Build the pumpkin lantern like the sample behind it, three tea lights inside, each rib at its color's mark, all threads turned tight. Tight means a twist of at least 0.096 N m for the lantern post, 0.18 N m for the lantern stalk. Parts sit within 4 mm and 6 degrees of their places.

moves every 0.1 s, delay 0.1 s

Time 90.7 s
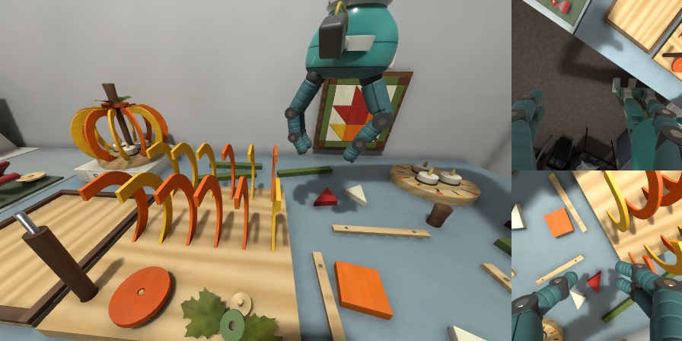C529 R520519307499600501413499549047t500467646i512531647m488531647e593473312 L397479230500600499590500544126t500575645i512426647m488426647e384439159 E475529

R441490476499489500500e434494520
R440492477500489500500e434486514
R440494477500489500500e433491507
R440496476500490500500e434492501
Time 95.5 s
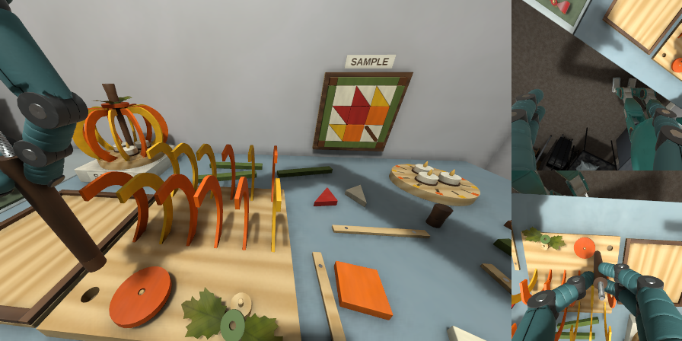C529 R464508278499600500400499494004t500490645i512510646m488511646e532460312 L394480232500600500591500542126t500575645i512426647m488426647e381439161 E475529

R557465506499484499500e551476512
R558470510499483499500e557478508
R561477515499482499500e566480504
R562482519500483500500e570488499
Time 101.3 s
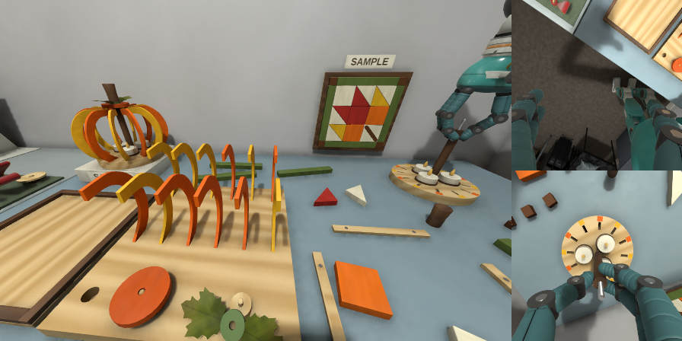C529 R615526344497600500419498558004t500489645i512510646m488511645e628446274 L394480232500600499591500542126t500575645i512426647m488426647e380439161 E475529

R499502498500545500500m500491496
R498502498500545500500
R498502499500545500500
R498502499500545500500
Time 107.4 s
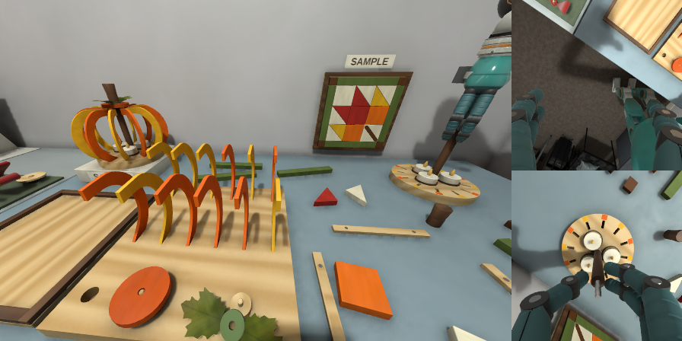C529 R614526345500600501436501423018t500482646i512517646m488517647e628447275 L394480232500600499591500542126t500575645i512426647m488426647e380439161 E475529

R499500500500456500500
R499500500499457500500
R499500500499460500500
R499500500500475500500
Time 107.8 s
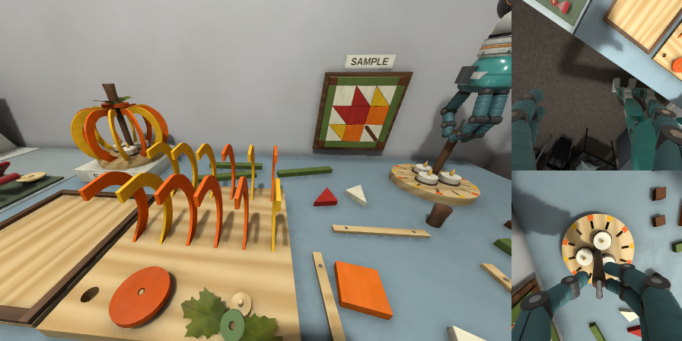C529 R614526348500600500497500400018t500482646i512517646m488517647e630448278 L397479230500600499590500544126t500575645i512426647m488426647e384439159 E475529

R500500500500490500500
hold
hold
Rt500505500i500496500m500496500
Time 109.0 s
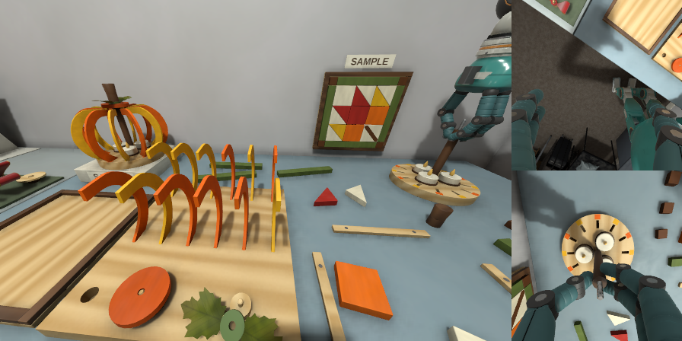C529 R615526348500600500486500401005t500489645i512512646m488510645e630448278 L397479230500600499590500544126t500575645i512426647m488426647e384439159 E475529

R501502499500543500500t500512495i500491497m500494498
R501502499500543500500t500515493i500489496m500492497
R500502499500544500500t500517491i500487494m500491496
R500502499500544500500m500490496
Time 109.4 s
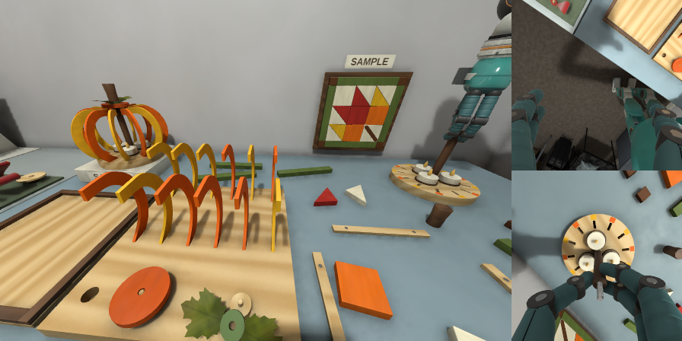C529 R615527348500600500428500430003t500489645i512511646m488508645e630448278 L397480231500600499590500544126t500575645i512426647m488426647e384439159 E475529

R500502499500543500500m500491497
R500502499500544500500i500487495m500491496
R500502499500544500500
R499502499500543500500
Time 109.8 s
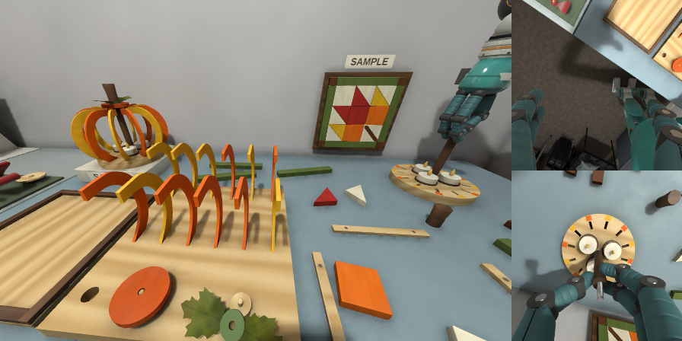C529 R615527345500600500401500490003t500490644i512511645m488508645e628448275 L394480232500600499591500542126t500575645i512426647m488426647e380439161 E475529

R499502499500544500500
R499502499500544500500
R499502499500544500500
R498502499500543500500
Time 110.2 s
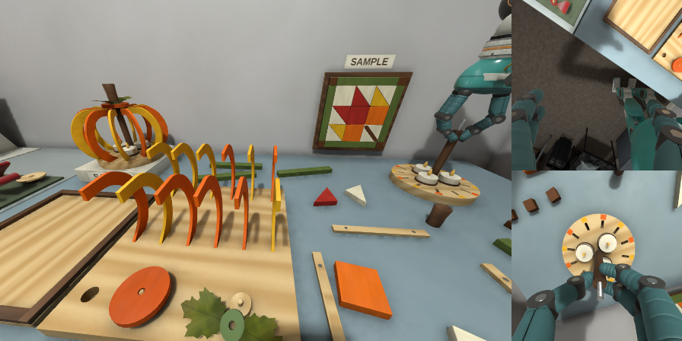C529 R615527344500600500415500553003t500490644i512511645m488508645e628447275 L394480232500600499591500542126t500575645i512426647m488426647e380439161 E475529

R498502500501543500500
R498502500501543500500
R498502500500543500500
R498502500500544500500
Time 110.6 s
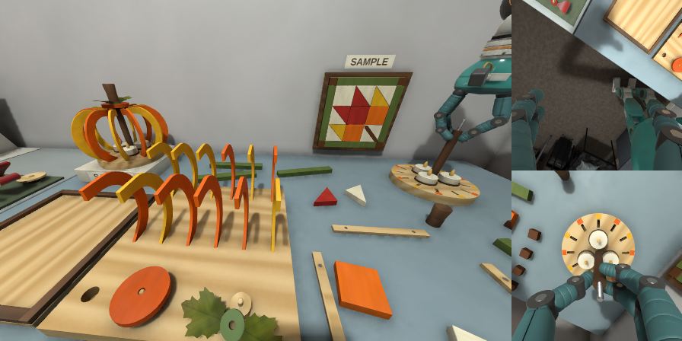C529 R615527344501600500464500593003t500489644i512511645m488508645e628447275 L394480232500600500591500542126t500575645i512426647m488426647e380439161 E475529

R498502501500544500500
R498502501500544500500
R498502501500543500500
R498502501501544500500
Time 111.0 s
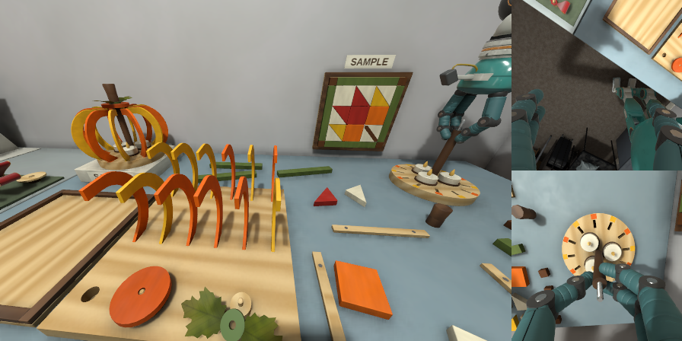C529 R614527344500600499529500596003t500489644i512511645m488508645e628447275 L394480232500600500591500542126t500575645i512426647m488426647e380439161 E475529

R499502501501543500500
R499502502500544500500
R499502502500544500500
R499502502500543500500
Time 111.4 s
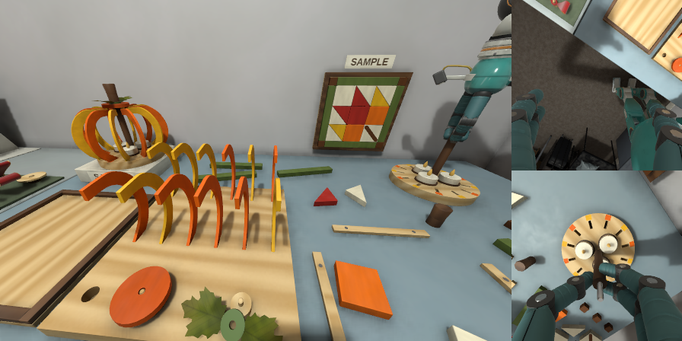C529 R614527344500600500581500558003t500490644i512511645m488508645e628447275 L394480232500600500591500542126t500575645i512426647m488426647e381439161 E475529

R500502502500543500500
R500502502500544500500i500486494
R500502502501544500500
R500502502501543500500
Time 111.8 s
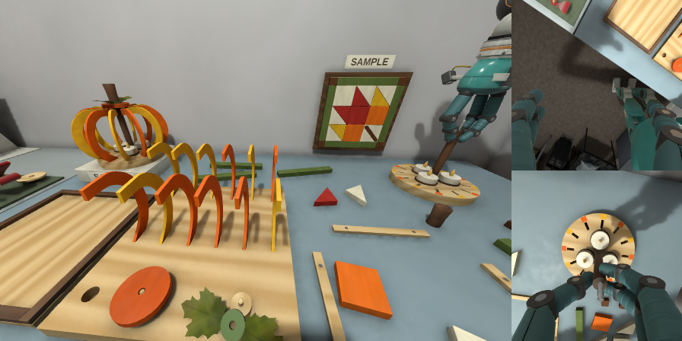C529 R614527345500600500600500497003t500490644i512511645m488508645e628447275 L394480232500600500591500542126t500575645i512426647m488426647e381439161 E475529

R501502502500543500500
R501502502500544500500
R501502501500544500500
R501502501500543500500
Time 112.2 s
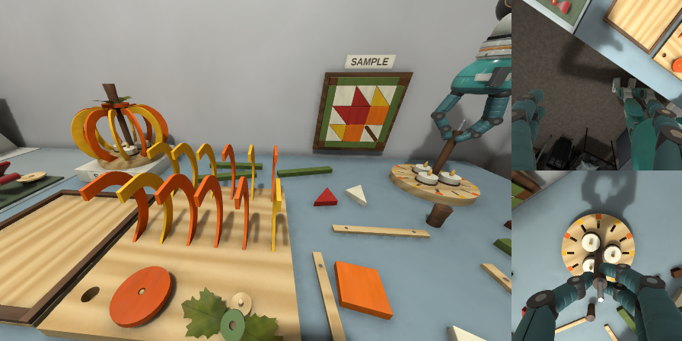C529 R614527345500600500577500437003t500490644i512511645m488508645e628448275 L394480232500600499591500542126t500575645i512426647m488426647e381439161 E475529

R501503501500540500500
R501502500500526500500
R501502500
hold
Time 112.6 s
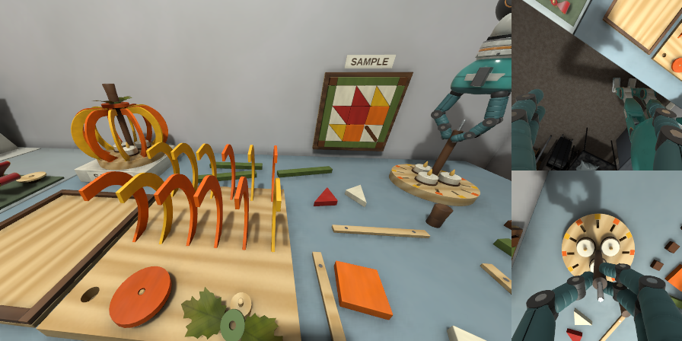C529 R614527345500600500548500412003t500490644i512511645m488508645e628448275 L394480232500600499591500542126t500575645i512426647m488426647e381439161 E475529

hold
Rt500509496i500492497m500495498
R501501500t500501500i500499500m500499500
R501500499t500499500i500501500m500502500
R501499499500497500500t500498500i500503500m500503500
R501500499500482500500t500497500i500503500m500504500
R500500500500465500500t500498499i500503500m500503500
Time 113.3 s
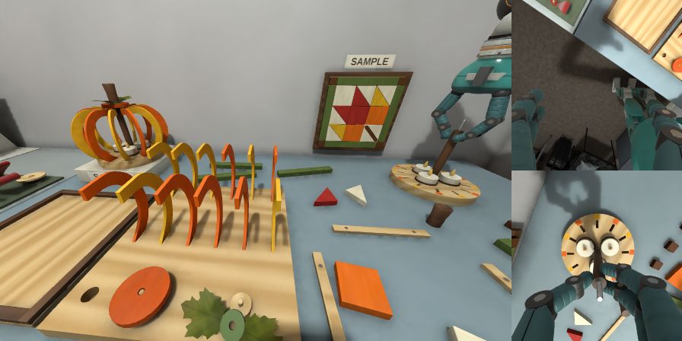C529 R614527347500600500553500415008t500486645i512513646m488510645e630447278 L397479231500600499590500544126t500575645i512426647m488426647e384439159 E475529

R500499500500458500500m500502500
R500500500500457500500i500500499
R500500499500456500500i500499500
R499500499500457500500
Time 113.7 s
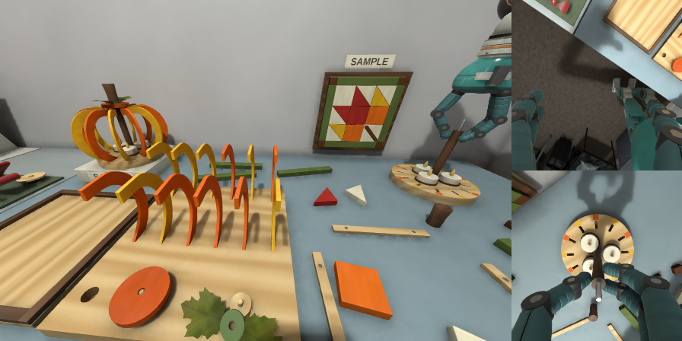C529 R614527347500600500593500463012t500485644i512515645m488513645e630447278 L397479231500600500590500544126t500575645i512426647m488426647e384439159 E475529

R500500499500457500500
R500500499500457500500i500501500m500501500
R500500499500456500500t500499500
R500500499500456500500t500499501m500502501
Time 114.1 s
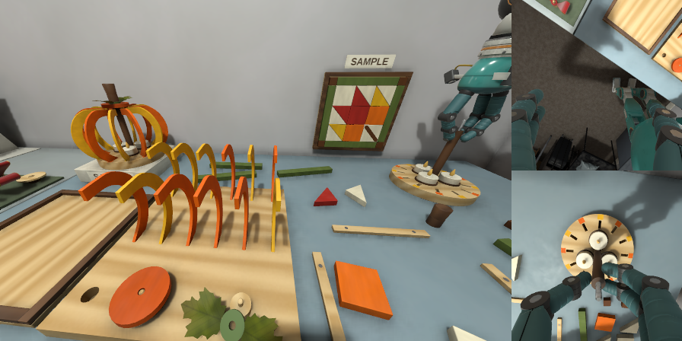C529 R614527347500600500596500527012t500485644i512515646m488513645e630447277 L397479231500600500590500544126t500575645i512426647m488426647e384439159 E475529

R500500499499457500500t500498501i500501501m500503501
R500500499499457500500t500498501i500501501
R501501500500457501500i500501501m500502501
R501500500500457500500m500502501
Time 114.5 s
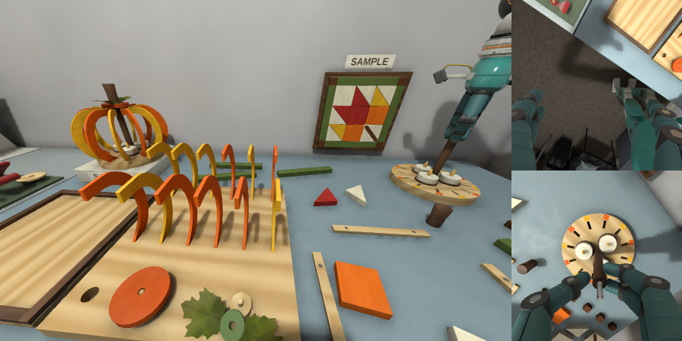C529 R614527344500600500562500579015t500483645i512516646m488515646e628447274 L394480232500600499591500542126t500575645i512426647m488426647e380439161 E475529

R501500500500457500500i500501500
R501500500500457500500
R501500500500457500500
R501500500500456500500
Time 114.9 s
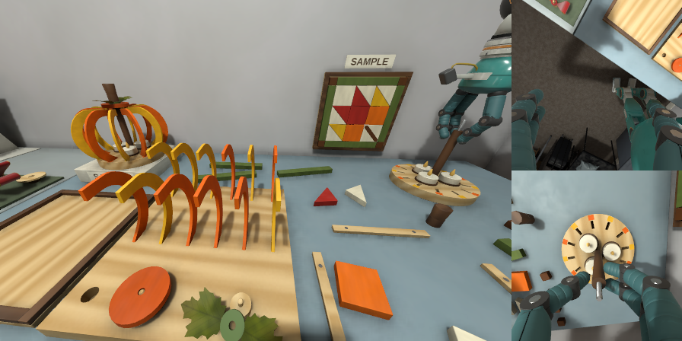C529 R615527347500600500500500600017t500483645i512517646m488517647e630446277 L397479231500600499590500544126t500575645i512426647m488426647e384439159 E475529

R501500500499456500500
R501500500499457500500
R500501500500457500500
R500501500500457500500
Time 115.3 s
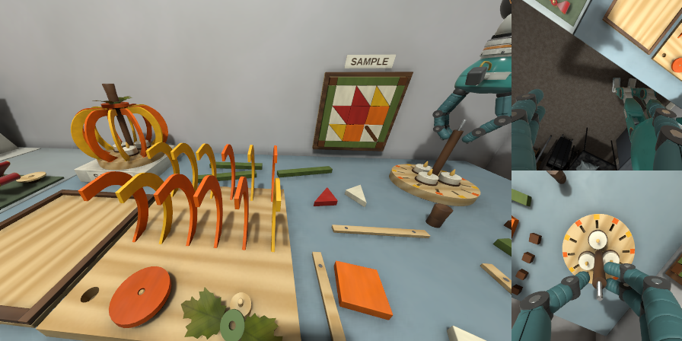C529 R615527344500600500441501581017t500483645i512517646m488517647e628447274 L394480232500600499591500542126t500575645i512426647m488426647e380439161 E475529

R500500501500456500500
R501500501500456500500
R501500501500457500500
R500500501499457500500
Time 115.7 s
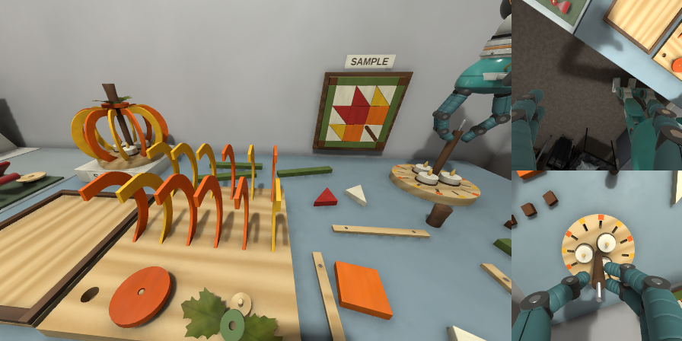C529 R615527347501600500404500526017t500483645i512517646m488517647e630447277 L397479231500600499590500544126t500575645i512426647m488426647e384439159 E475529

R500500501499456500500
R500500501500456500500
R500500501500457500500
R500500501500457500500
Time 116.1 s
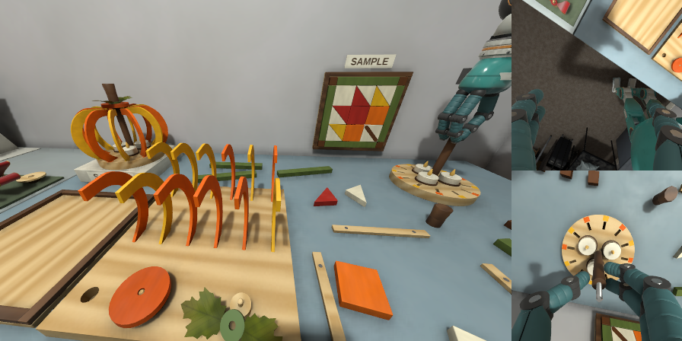C529 R615527347501600500407501462017t500483645i512517646m488517647e630447277 L397479231500600499590500544126t500575645i512426647m488426647e384439159 E475529

R500500501500457500500
R500500500500457500500
R499500500500456500500
R499500500500456500500
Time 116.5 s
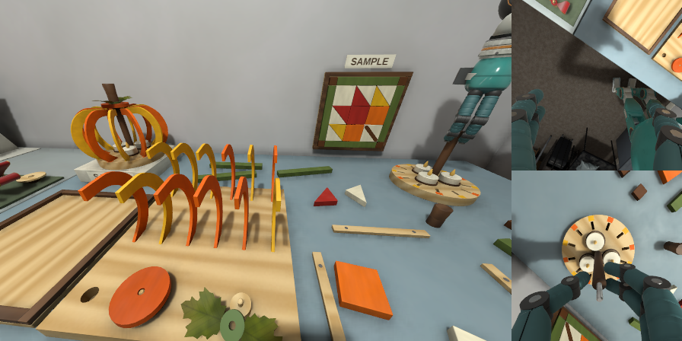C529 R615527347500600500449501414017t500483645i512517646m488517647e630447277 L397479231500600499590500544126t500575645i512426647m488426647e384439159 E475529

R499500501500457500500
R499500501500460500500
R499500500500475500500
R500500500500491500500
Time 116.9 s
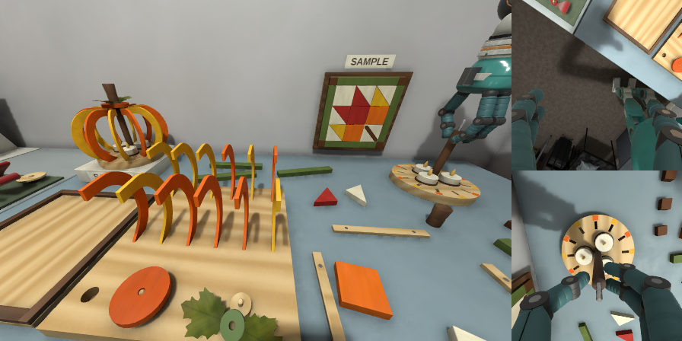C529 R615527348500600501507501400017t500483645i512517646m488517647e630448278 L397479231500600499590500544126t500575645i512426647m488426647e384439159 E475529

hold
R500500500
Rt500503500i500496500m500496500
Rt500504500i500495500m500495500
R499500500m500495500
